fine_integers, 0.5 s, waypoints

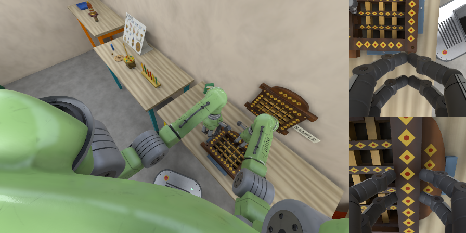R 483 -274 57, -1 3 -100, 87 -50 -3, 28, tips 18 -22 146, 18 22 146, -18 22 146, -18 -22 146. L 406 -72 194, -12 -21 -97, -86 50 0, 0, tips 18 6 146, 18 -7 146, -18 -6 146, -18 7 146. Base. Camera 95 22 833, 46 17 -87, 35 -94 0
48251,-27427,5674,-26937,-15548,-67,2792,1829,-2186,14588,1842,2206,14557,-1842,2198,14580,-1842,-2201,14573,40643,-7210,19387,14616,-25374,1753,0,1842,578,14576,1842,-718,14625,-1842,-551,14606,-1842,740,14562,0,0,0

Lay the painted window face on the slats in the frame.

48179,-27447,4836,-26887,-15529,-14,1298,1830,796,13134,1842,-1898,12353,-1842,-1977,12293,-1842,1885,12296,40624,-7232,19394,14616,-25376,1754,0,1842,272,14480,1842,-180,14412,-1842,-221,14434,-1842,389,14402,3,1,-1
